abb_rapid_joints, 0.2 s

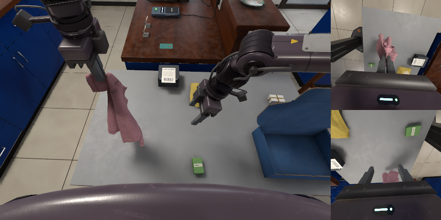R joints 114 47 -122 119 -51 14 72, 421 -104 224, 0 34 -94, -100 0 0, 70. L joints 148 36 -124 114 -76 42 69, 420 170 412, 0 0 -100, 100 0 0, 3. Torso joints 828. Base. Head 0 57. Camera 125 0 705, 54 0 -84, 0 -100 0
T_ROB_R: MoveAbsJ [114.0,46.9,-122.2,119.3,-50.7,13.7,72.5], vmax, fine, tool0;
T_ROB_R: g_MoveTo 69.9;
T_ROB_L: MoveAbsJ [148.0,36.2,-124.5,114.4,-75.9,41.9,69.2], vmax, fine, tool0;
T_ROB_L: g_MoveTo 3.5;
Set_torso [827.8];
Set_base [0.0,0.0,0.0];
Set_head [-0.1,57.3];

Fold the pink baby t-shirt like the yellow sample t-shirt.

T_ROB_L: g_MoveTo 1.8;
